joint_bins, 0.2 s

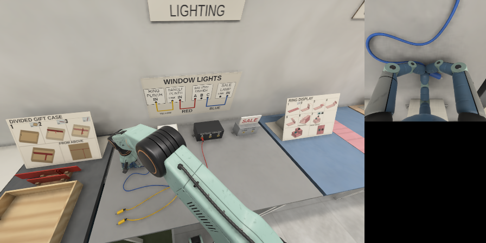R joints -41 57 64 -7 53 -15, 461 427 2, 0 0 -100, 50 86 0, 3, tips 0 -8 131, 9 4 132, -9 4 131. Torso joints 270. Base. Head -9 43. Camera 55 197 705, 72 -12 -68, -16 -99 0

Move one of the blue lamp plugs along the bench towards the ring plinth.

128 128 128 128 128 128 0 128 128 128 128 128 128 128 128 128 128 128 128 128 128 128
